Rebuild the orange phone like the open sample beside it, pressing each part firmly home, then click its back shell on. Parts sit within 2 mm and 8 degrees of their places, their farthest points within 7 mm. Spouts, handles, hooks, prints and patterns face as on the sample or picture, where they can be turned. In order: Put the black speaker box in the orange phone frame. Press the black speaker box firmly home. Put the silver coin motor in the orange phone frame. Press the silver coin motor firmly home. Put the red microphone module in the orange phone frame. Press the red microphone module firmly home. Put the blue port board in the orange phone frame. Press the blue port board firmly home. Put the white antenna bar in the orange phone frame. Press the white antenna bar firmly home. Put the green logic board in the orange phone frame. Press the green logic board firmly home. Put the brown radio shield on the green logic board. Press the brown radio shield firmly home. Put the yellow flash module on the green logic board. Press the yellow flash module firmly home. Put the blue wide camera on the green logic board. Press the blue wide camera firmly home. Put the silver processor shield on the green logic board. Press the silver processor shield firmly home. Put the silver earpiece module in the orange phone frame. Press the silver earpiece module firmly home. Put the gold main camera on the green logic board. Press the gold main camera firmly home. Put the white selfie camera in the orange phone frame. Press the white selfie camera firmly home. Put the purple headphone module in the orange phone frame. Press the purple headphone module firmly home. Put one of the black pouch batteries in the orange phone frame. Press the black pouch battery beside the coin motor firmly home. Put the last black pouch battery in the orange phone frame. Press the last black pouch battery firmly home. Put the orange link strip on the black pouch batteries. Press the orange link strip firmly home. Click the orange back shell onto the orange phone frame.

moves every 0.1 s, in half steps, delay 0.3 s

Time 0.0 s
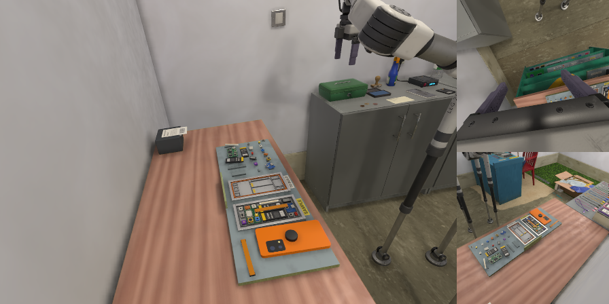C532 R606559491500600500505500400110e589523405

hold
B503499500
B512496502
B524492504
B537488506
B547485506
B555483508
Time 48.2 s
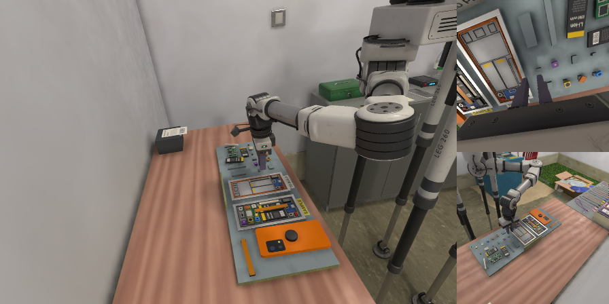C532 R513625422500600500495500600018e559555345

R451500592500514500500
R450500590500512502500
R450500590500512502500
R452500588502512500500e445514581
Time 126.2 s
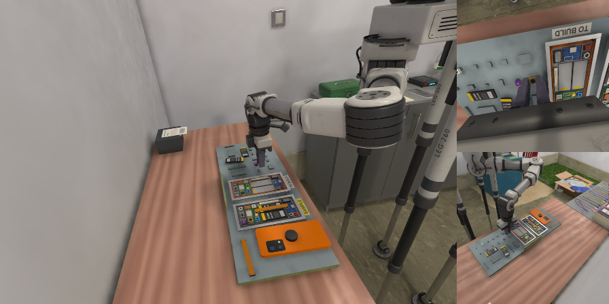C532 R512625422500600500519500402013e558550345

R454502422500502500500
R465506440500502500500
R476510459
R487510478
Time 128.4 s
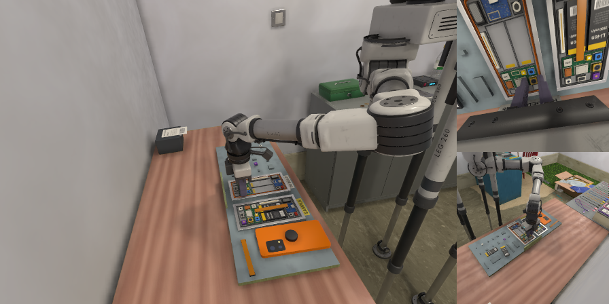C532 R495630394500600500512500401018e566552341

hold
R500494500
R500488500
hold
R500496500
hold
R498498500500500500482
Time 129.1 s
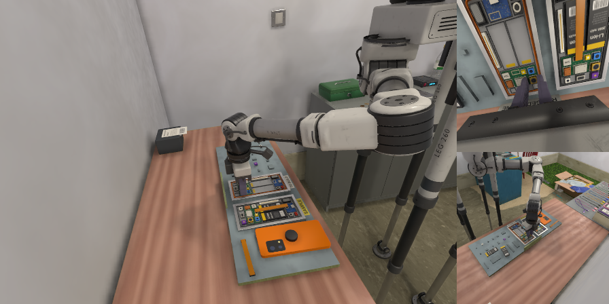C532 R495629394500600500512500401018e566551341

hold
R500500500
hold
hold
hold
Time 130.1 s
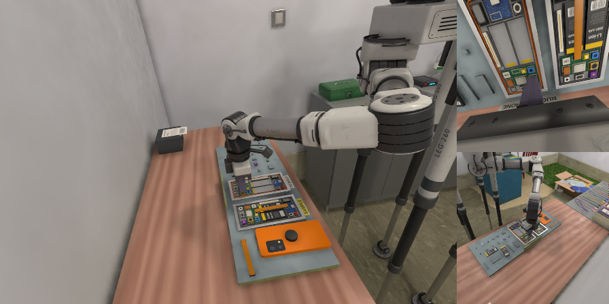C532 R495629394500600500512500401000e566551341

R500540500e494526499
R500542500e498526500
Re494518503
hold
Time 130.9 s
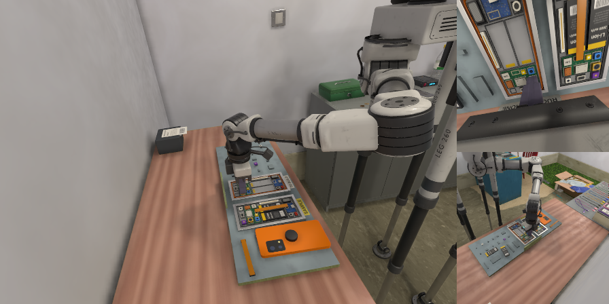C532 R495630395499600499512500401000e566553341

R500494500
R500490502
R503484510
R507482517
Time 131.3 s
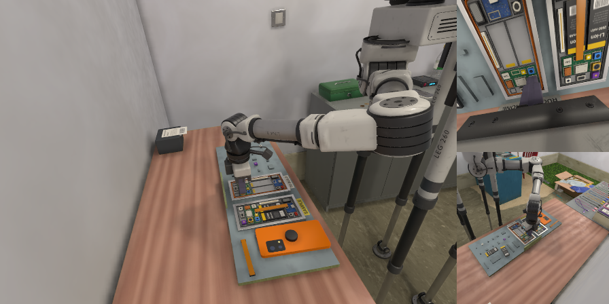C532 R495630394500600500512500401000e566552341

R511486537500498500500
R516490554
R523494575500496500500
R529498591
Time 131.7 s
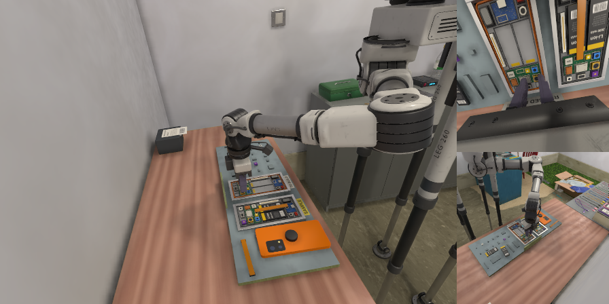C532 R496627397500600500512500401022e566551341

R533502600500496500500
R531502605500496500500
R531500605500496500500e439510539
R533500604500496498500
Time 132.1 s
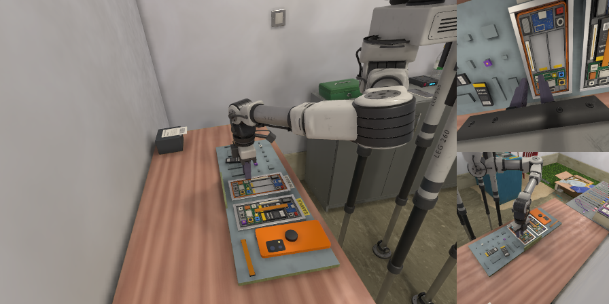C532 R501625413500600500514500401022e560550344

R533500604500496500500
R533502604500496500500
R533500604502496500500
R530500599502496500500
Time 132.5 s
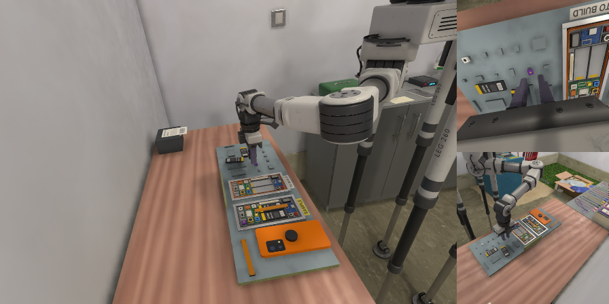C532 R508626434500600499518499402022e548551352

R527500587502496500500
R523502572500496500500
R515502550
R509504533
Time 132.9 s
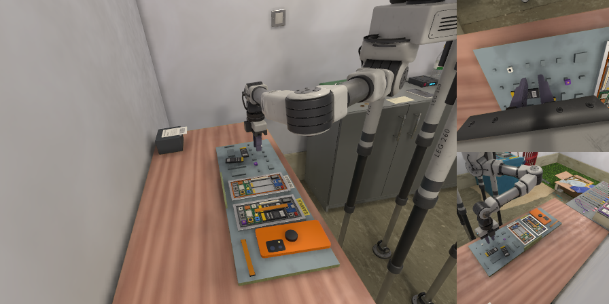C532 R515626455500600500520500402022e535552365

R504504516
R503504506
hold
hold
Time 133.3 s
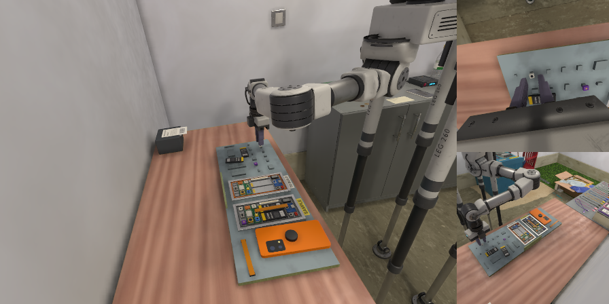C532 R518626464500600499522499402022e528553375

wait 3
R500506500500494500500
R502512498500490500500
R502514498500492500500
R502514500
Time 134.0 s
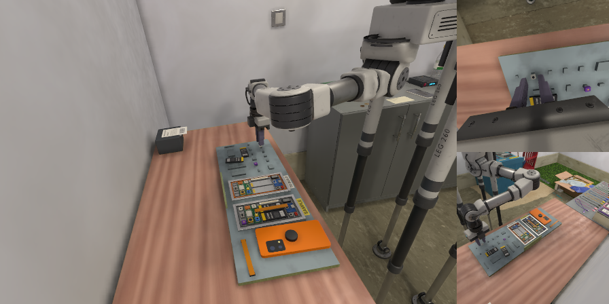C532 R518626464500600500522500402022e527553375

R500512500
R500508500
R500504500
hold
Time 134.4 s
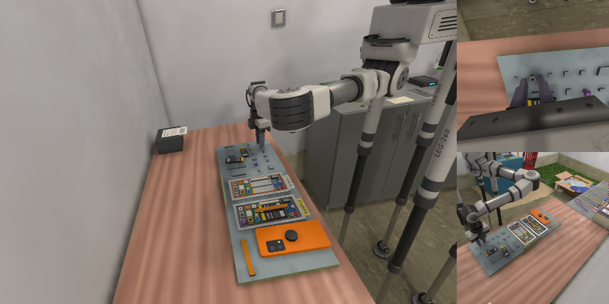C532 R518629464500600500527500404022e527554375

hold
R500500500500500500486
hold
hold
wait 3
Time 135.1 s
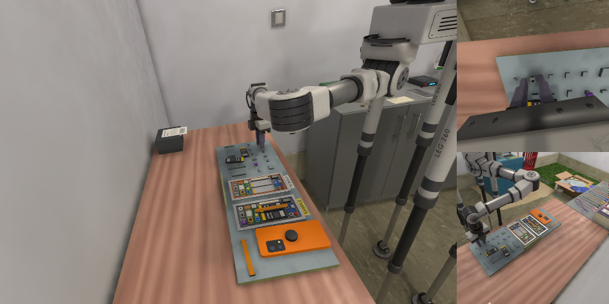C532 R518630464500600500527500404022e527555375

hold
hold
R500496500500500500497
R500492500
R498484498
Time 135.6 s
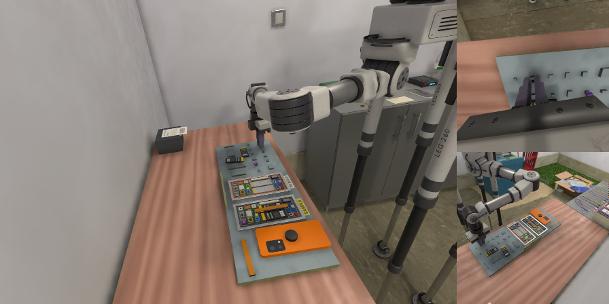C532 R518630464500600500527500404009e527555375

R497480492
R491480481
R483486466500502500500
R472494447e532500455
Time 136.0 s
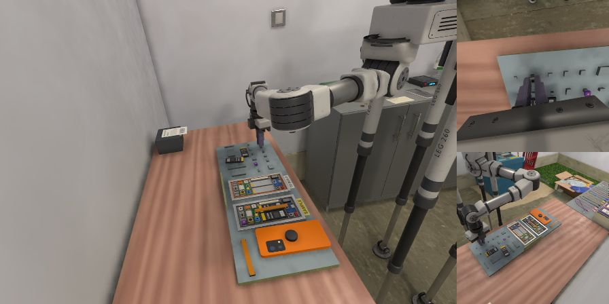C532 R518628464500600500527500404009e527554375

R466498430500504500500
R462500419500504500500
R457498411500506500500
R456502407500506500500
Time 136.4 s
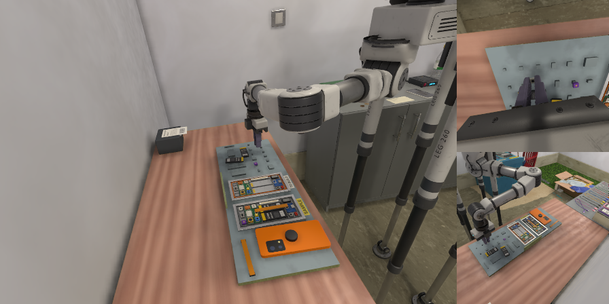C532 R514626456500600500526500403009e531552370

R454502408500506500500
R455500410
R455500410498504500500
R457500409498506500500
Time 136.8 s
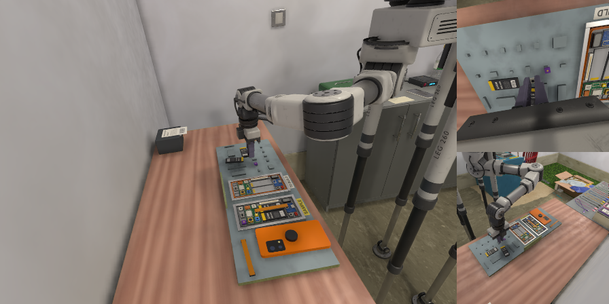C532 R505626438500600500521500402009e542552358

R457500411500506500500
R462500421500504500500
R468502434500504500500
R477506453
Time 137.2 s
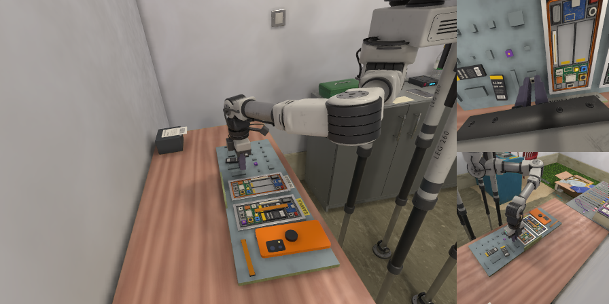C532 R496626420500600500518500402009e551551350

R486510470
R492510485
R497508494
hold
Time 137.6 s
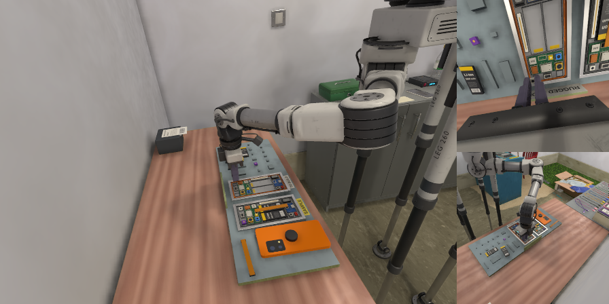C532 R490626407500600500515500401009e555551347

hold
hold
hold
R500500500500502500500
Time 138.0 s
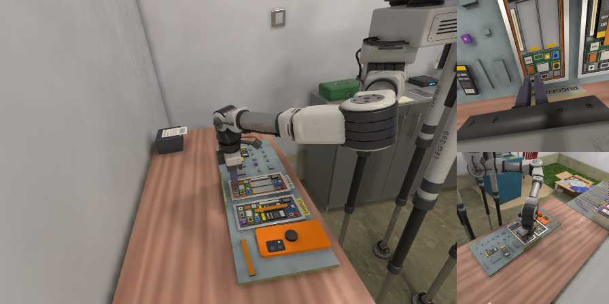C532 R489628406500600500516500401009e556552347

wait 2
R498506500500502500500
R498512500500506500500
R498514500
R500510500
